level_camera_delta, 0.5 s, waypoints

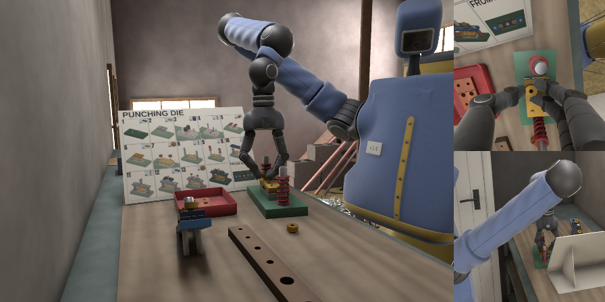R 97 189 832, 1 100 0, 100 -1 1, 10, tips 0 -17 175, 15 17 177, -15 13 177. Camera 281, 0 15 99, 100 3 0

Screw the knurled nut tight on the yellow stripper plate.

R502499503500606500490t500518492i500485494m500488495
